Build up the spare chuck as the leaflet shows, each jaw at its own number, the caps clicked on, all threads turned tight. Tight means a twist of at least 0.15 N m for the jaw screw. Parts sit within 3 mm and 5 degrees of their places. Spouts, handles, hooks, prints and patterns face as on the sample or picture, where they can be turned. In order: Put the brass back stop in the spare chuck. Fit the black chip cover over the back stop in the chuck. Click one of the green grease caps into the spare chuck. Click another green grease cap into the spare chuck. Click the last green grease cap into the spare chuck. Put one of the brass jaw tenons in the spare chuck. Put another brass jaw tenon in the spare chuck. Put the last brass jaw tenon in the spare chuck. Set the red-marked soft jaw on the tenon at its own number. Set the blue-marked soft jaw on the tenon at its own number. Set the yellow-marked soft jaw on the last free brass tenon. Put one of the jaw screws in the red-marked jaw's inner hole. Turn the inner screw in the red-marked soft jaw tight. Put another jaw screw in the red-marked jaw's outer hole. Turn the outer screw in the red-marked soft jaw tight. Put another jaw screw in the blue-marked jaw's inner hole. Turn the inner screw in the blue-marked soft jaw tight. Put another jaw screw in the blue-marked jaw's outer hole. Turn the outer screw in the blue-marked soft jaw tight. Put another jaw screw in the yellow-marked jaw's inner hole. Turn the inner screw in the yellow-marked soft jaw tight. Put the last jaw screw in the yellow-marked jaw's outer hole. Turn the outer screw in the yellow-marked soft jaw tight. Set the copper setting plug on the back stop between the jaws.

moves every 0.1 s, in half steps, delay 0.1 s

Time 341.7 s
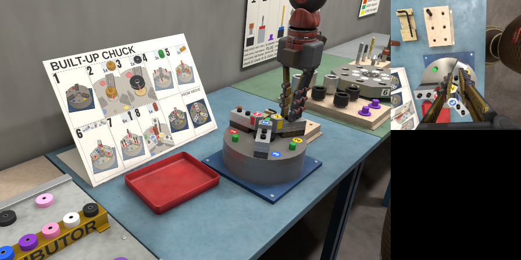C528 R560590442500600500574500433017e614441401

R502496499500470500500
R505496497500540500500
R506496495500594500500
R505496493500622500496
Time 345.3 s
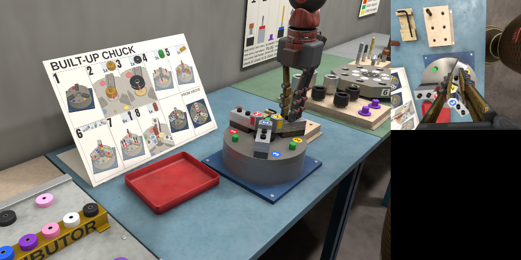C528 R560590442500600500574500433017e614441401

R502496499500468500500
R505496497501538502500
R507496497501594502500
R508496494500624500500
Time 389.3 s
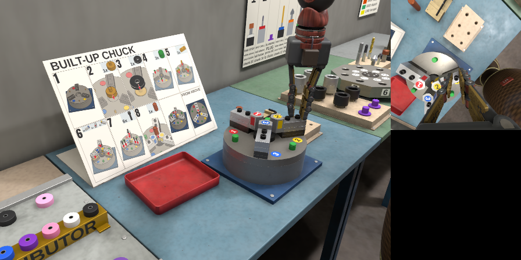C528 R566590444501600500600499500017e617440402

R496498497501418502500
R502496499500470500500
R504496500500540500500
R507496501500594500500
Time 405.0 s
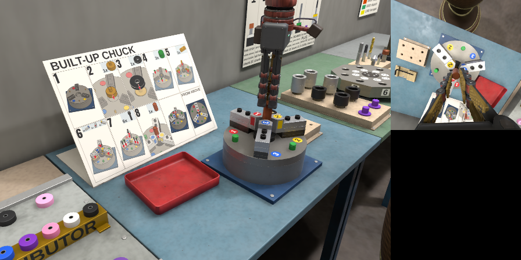C528 R545579437500600500461500408020e612439398

R504506500
R504506498
R504508498
R502508499
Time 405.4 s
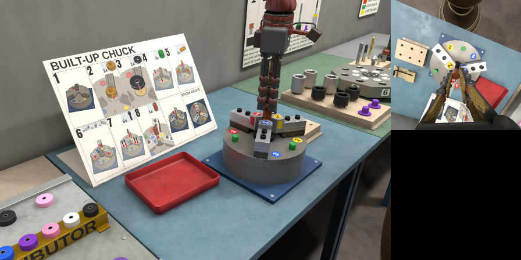C528 R545581437500600500461500408020e611440398

R502508499
R502508499
R504508498
R504508498
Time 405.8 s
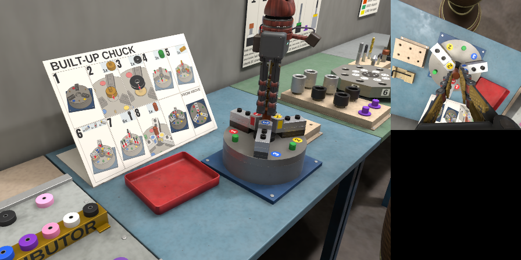C528 R544584437500600500461500408020e609441399

R504506498
R502506499
R502506499498500501500
R502508499
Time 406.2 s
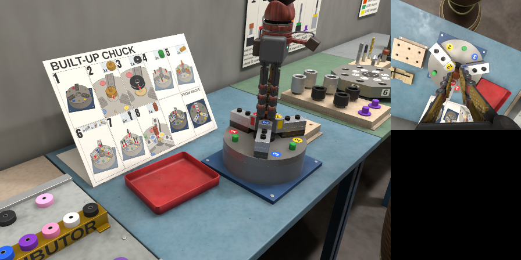C528 R545586437500600500461500408020e608442400

R504506498
hold
hold
R504498498500500500510
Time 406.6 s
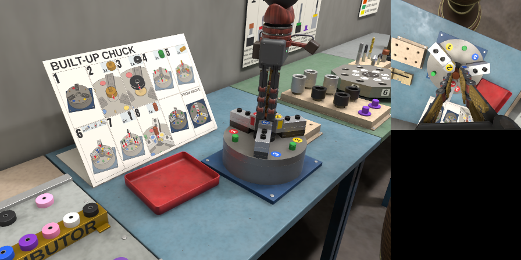C528 R545588437500600499461499408020e607443400

R502498499500500500509
hold
hold
hold
hold
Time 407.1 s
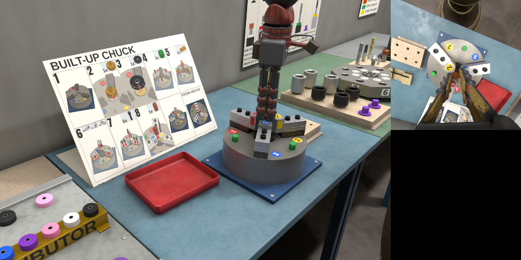C528 R545588437500600500461500408022e607443400

hold
hold
hold
R504492500
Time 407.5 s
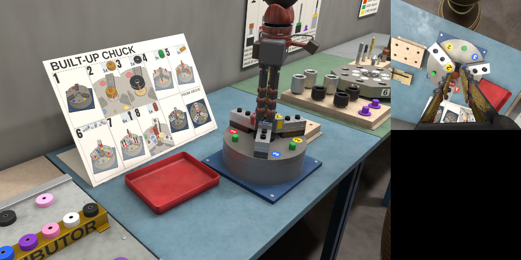C528 R545588437500600499461499408029e607443400

R504484500500500500540
R502464499500500500540
R502444499500500500540
R502422499501500502540
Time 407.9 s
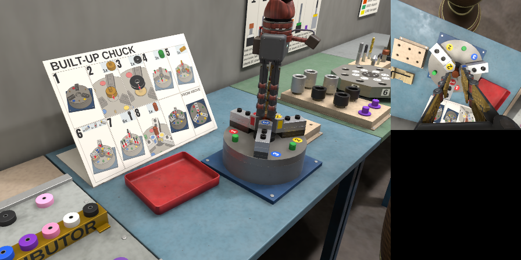C528 R544583437500600499461499408029e609442400

R502412499500500500540
R502416499500500500540
R502432499
R503454501
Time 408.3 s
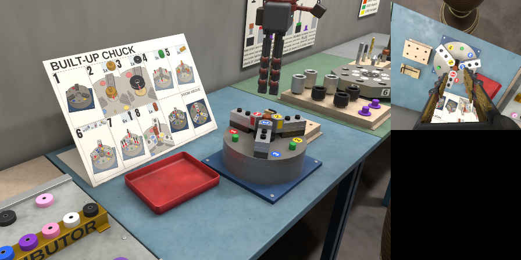C528 R545567437500600500461500408048e616436395

R503472501
hold
R502494499
hold
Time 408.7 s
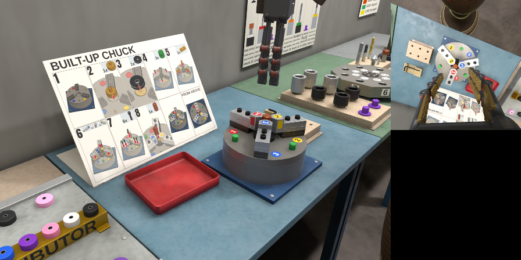C528 R545563437500600499461499408070e619434393

hold
hold
hold
hold
